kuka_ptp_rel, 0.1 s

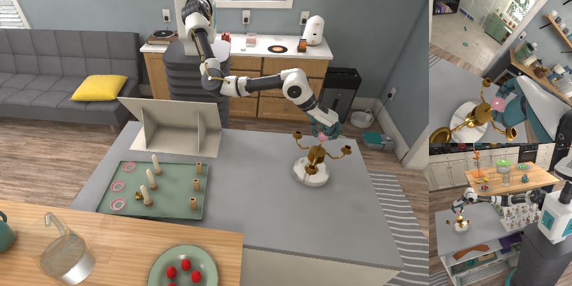R joints 25 51 77 44 -62 4, 531 -598 211, 13 -3 -99, 96 -25 14, 30, tips 15 25 124, 24 69 125, 6 71 125, -10 43 56, -22 42 51. Torso joints 462. Base. Camera 239 -1310 798, -11 73 -68, 99 12 -3

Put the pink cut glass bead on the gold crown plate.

PTP_REL {A1 -0.33, A2 -0.07, A3 -0.17, A4 0.03, A5 0.45, A6 -0.08}
GRIP(15.6)
